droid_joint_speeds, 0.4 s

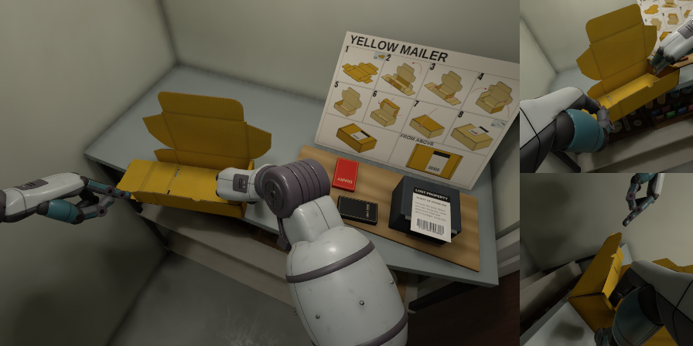R joints 31 25 -27 104 49 -64 -67, 690 -84 907, 56 -3 -83, 6 100 0, 14, tips 21 34 153, 23 82 155, 9 55 95. L joints 11 22 -1 125 36 -84 12, 542 207 943, -3 -25 -97, -98 19 -2, 0, tips 44 -95 118, 39 -131 153, 7 -50 80. Torso joints 558. Base. Camera 337 -177 1463, 58 9 -81, 14 -99 -1

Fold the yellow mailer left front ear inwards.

[0.21, -0.04, 0.00, 0.05, 0.08, -0.32, 0.26, 0.81, 0.000, -0.010, 0.000, -0.002, 0.010, 0.000, 0.001, 0.000, -0.007, 0.00, 0.00, 0.00, -0.01, 0.00, 0.00, 0.00, 1.00, 0.000, 0.000, 0.000, 0.000, 0.000, 0.000, 0.000, 0.000, 0.000, 0.000, 0.000, 0.000, 0.000]
